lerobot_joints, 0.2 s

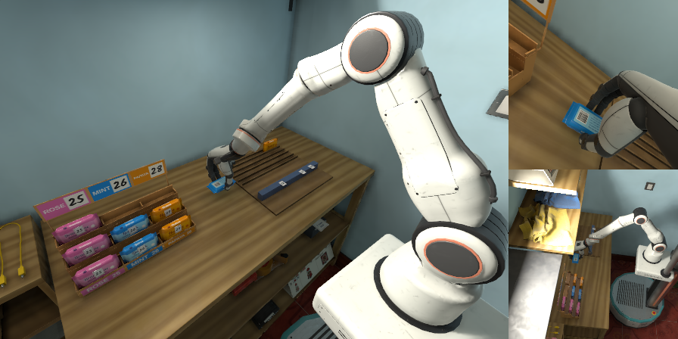R joints -10 34 104 -29 4 29, 721 132 900, 2 0 -100, 99 13 2, 51, tips 20 28 177, 34 100 178, 9 101 178, -14 61 79, -31 59 72. Torso joints 578. Base. Camera 56 459 1493, 65 -48 -59, -57 -82 4
{"j1.pos": -10.0, "j2.pos": 34.1, "j3.pos": 104.3, "j4.pos": -29.4, "j5.pos": 4.2, "j6.pos": 29.3, "grip.pos": 38, "thumb_x.pos": 20.5, "thumb_y.pos": 28.1, "thumb_z.pos": 176.6, "index_x.pos": 33.5, "index_y.pos": 100.4, "index_z.pos": 178.5, "middle_x.pos": 8.7, "middle_y.pos": 100.9, "middle_z.pos": 178.0, "ring_x.pos": -14.2, "ring_y.pos": 60.8, "ring_z.pos": 79.3, "little_x.pos": -31.1, "little_y.pos": 59.4, "little_z.pos": 72.1, "t1.pos": 578.3, "forward.pos": 0.0, "left.pos": 0.0, "turn_left.pos": 0.0}

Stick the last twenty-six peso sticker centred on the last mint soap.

{"j1.pos": -9.9, "j2.pos": 33.9, "j3.pos": 104.5, "j4.pos": -27.4, "j5.pos": 4.3, "j6.pos": 27.1, "grip.pos": 27, "thumb_x.pos": 21.9, "thumb_y.pos": 41.2, "thumb_z.pos": 174.6, "index_x.pos": 32.7, "index_y.pos": 92.9, "index_z.pos": 177.1, "middle_x.pos": 8.2, "middle_y.pos": 95.2, "middle_z.pos": 176.0, "ring_x.pos": -14.4, "ring_y.pos": 61.2, "ring_z.pos": 78.8, "little_x.pos": -30.5, "little_y.pos": 59.3, "little_z.pos": 72.2, "t1.pos": 578.4, "forward.pos": 0.1, "left.pos": 0.0, "turn_left.pos": 0.0}
